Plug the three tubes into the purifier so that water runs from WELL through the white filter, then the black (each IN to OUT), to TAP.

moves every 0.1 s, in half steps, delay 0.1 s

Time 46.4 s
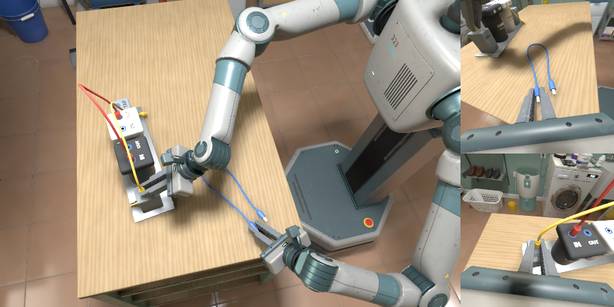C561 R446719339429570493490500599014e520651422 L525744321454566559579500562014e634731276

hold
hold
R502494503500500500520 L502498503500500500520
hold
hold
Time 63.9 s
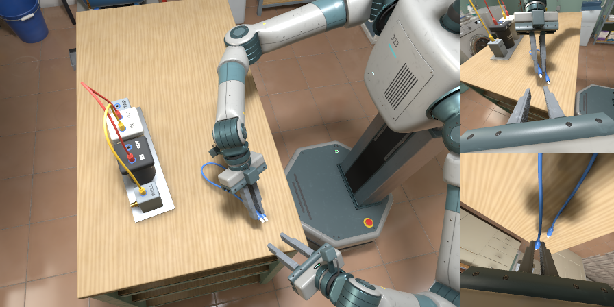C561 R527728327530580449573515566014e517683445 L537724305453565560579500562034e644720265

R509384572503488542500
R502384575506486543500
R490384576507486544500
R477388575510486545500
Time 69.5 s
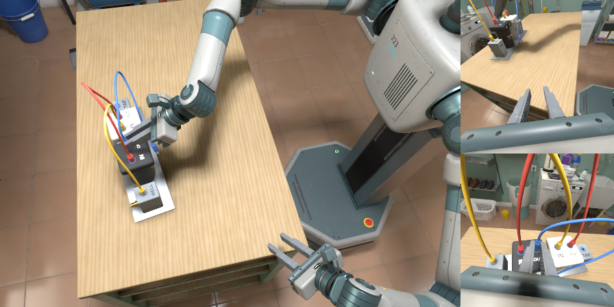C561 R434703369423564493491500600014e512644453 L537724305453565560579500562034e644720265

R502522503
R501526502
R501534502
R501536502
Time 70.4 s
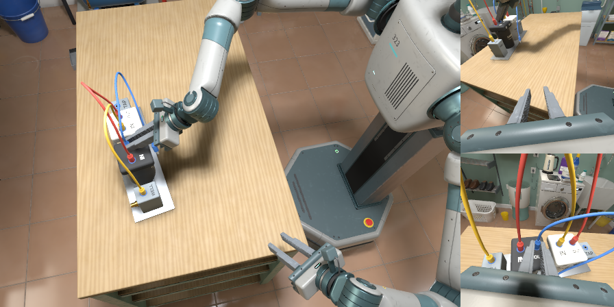C561 R434707369422562493491500600014e512647453 L538724305453565560579500562034e644720265

R502496503
R502494503
hold
hold
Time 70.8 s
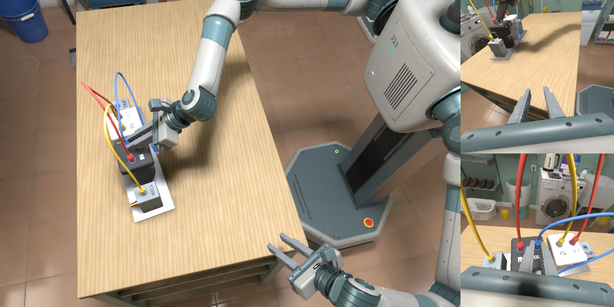C561 R434707369423564493491500600014e512647453 L537725305453565560579500562034e644720265

hold
hold
R501494502498500501520
hold
hold
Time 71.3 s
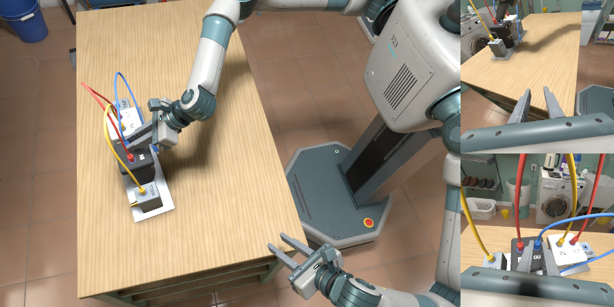C561 R434706369423564493491500600034e512646453 L537724305453565560579500562034e644720265

R502498503
hold
R502498503
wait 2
R528484505
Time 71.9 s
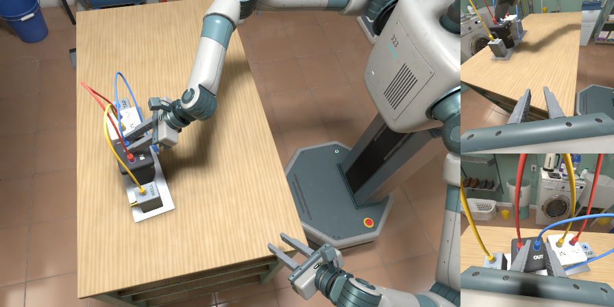C561 R434706369423564493491500600034e512646454 L537724305453565560579500562034e644720265

R557472508
R587468519493496497500
R599480533484492494500
R593510554474490491500
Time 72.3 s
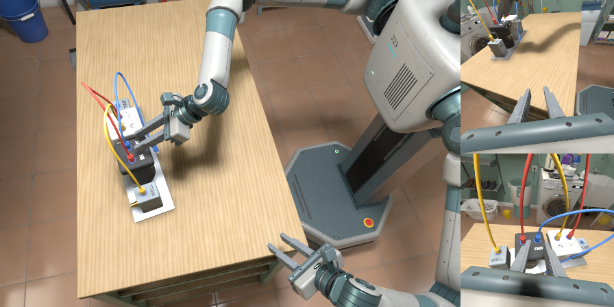C561 R444702370424564491489502599034e512643457 L537724305453565560579500562034e644720265

R580542571469486488500
R562572581465486486500
R547586580465484486500
R531598574467484484500
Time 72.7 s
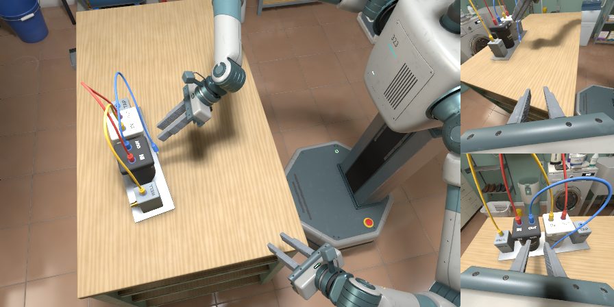C561 R457710382429565473483521596034e512647480 L537724305453565560579500562034e644720265

R518602566468484486500
R498598548471486486500
R482588530474488487500
R471566508481492491500
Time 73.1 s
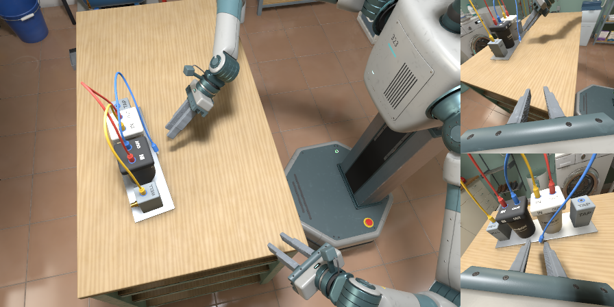C561 R458727392438564455477540589034e517663501 L537724305453565560579500562034e644720265

R469546495488494494500
R479524491
R489510495
hold
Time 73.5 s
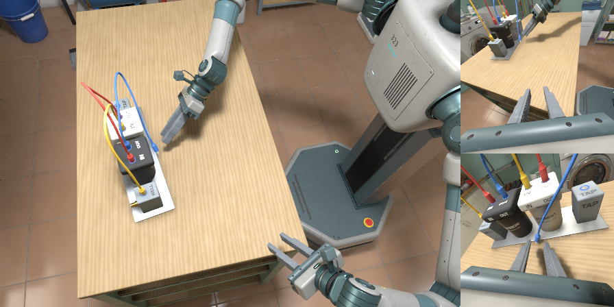C561 R453735391442563449476546585034e519669504 L537724305453565560579500562034e644720265

hold
hold
R488506494
R477514485e490504468
R468520479501500502500e489504464
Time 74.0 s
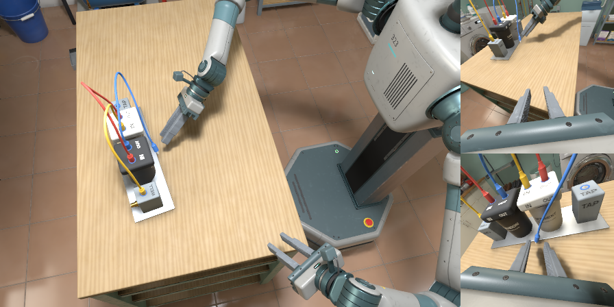C561 R453735391442563449476547585034e519670503 L537724305453565560579500562034e644720265

R467520477e488508459
R470518482e491510463
R478514486e494508475
R488506494498500501500e497504485
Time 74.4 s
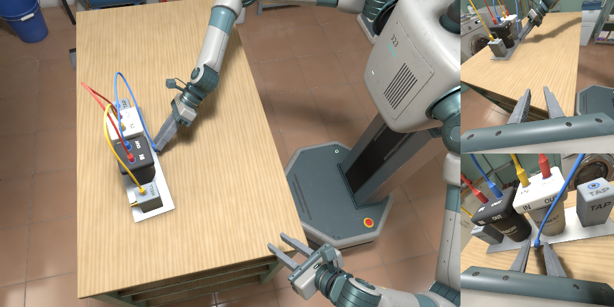C561 R447739387441563449475546585034e517671497 L537724305453565560579500562034e644720265

R496500498e497506490
Re499502496
R501498502500500500466
hold
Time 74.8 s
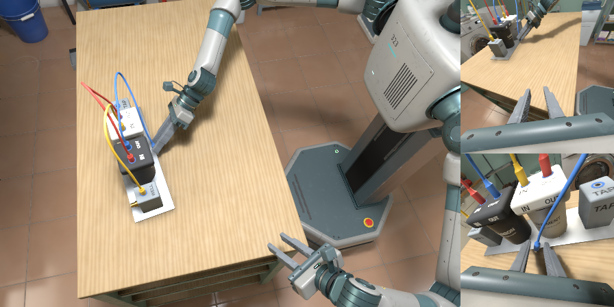C561 R445740386441563449475546585034e516671495 L537724305453565560579500562034e644720265

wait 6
R501500502
hold
hold
R512476506501500502500
R525452514503502505500
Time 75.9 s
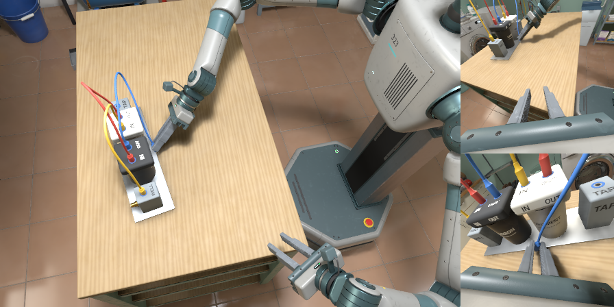C561 R445740386441563449475546585015e516671495 L537724305453565560579500562034e644720265

R540426533509502509500
R550414553513502511500
R551406572515502514500
R544400582518504514500e519432565
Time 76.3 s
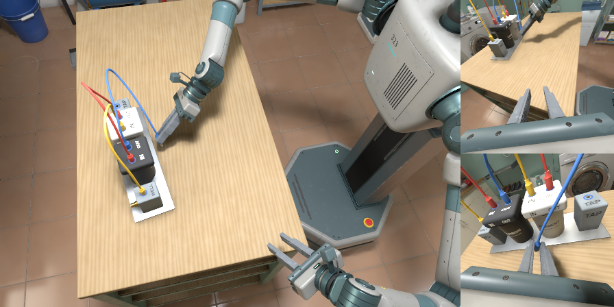C561 R451730390438562452474542587015e517666501 L537724305453565560579500562034e644720265

R523396587519504516500e519422558
R495394587522504517500
R459402581524506517500
R425414570526506519500
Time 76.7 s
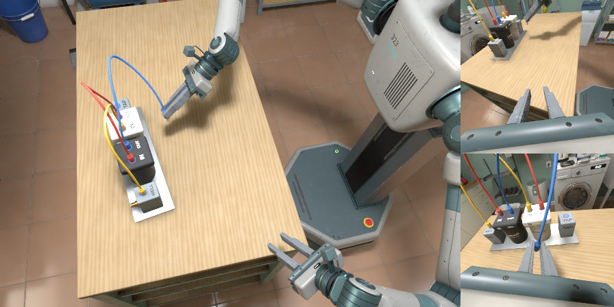C561 R455713404431561460473530591015e521654512 L537724305453565560579500562034e644720265

R395434553524506517500
R376458536523506515500
R369484519520506515500
R372508510519504513500e471500428
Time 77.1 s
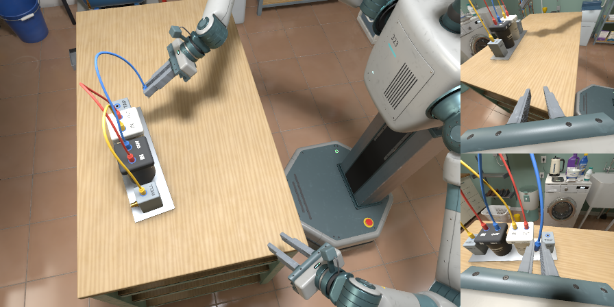C561 R440701414425559471473513595015e521645511 L537724305453565560579500562034e644720265

R389530503515504511500
R411546499513504511500
R443552499
R469550498506502505500
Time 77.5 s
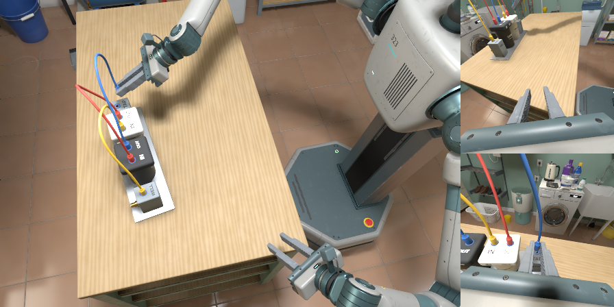C561 R419705415420557479475502597015e517646500 L537724305453565560579500562034e644720265

R488534501
hold
hold
hold
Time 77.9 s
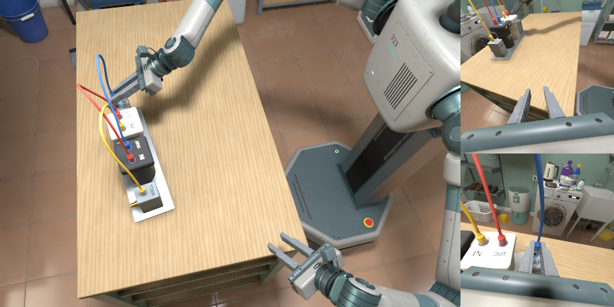C561 R415712414419555481476498597015e515650496 L537724305453565560579500562034e644720265

hold
R503508500
R503516500499500498500
R503520500
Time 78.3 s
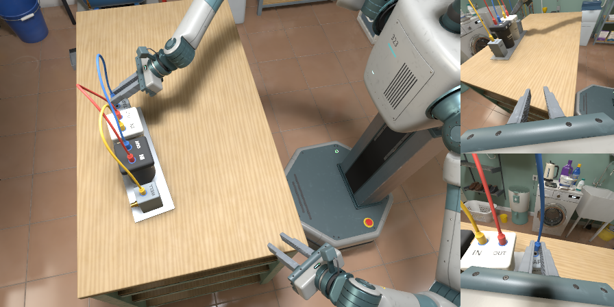C561 R415713414419555481476498597015e515651496 L537724305453565560579500562034e644720265

R501516502
R501516502
R501520502
R504524502
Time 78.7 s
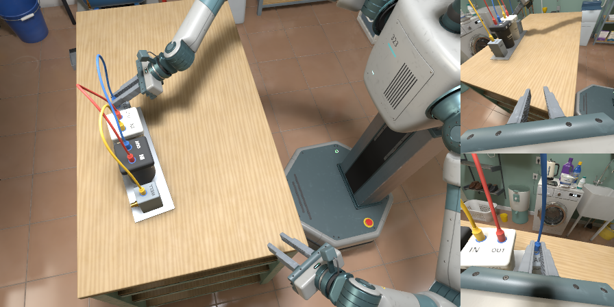C561 R415716414419556481476499597015e515653495 L537724305453565560579500562034e644720265

R503528500
R503534500
R503536500
R503536500
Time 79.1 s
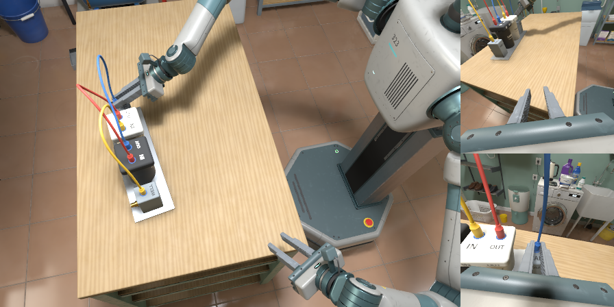C561 R415718414418554481476499597015e515655495 L538724305453565560579500562034e644720265

hold
hold
R503512500
R503498500
R503496500
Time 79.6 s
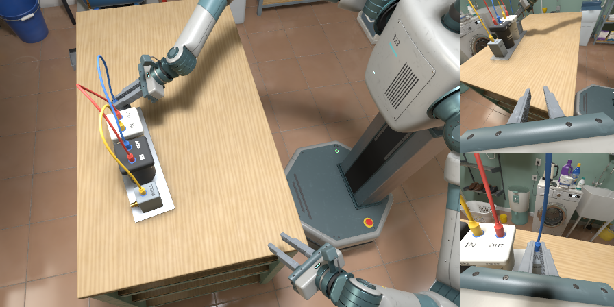C561 R415719414418554481476499597015e515657495 L538724305453565560579500562034e644720265

R503494500
hold
hold
hold
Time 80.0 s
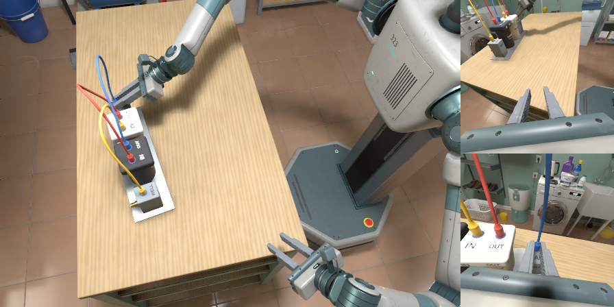C561 R415719414419556481476499597015e515655495 L537724305453565560579500562034e644720265

hold
R503494500500500500520
hold
hold
hold
